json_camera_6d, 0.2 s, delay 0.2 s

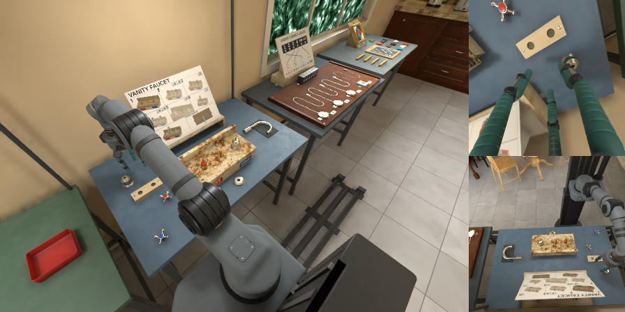R -447 36 892, 0 66 75, -54 63 -55, 66. Base. Camera 807, 0 -67 -74
{"arm": {"position": [-0.447, 0.036, 0.892], "rotation": [0.839, 0.408, -0.361, -0.545, 0.630, -0.553], "gripper": 0.066}, "base": [0.000, 0.000, 0.000]}

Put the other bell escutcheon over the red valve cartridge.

{"arm": {"position": [-0.513, 0.074, 0.903], "rotation": [0.995, 0.012, 0.101, 0.052, 0.790, -0.610], "gripper": 0.066}, "base": [0.000, 0.000, 0.000]}
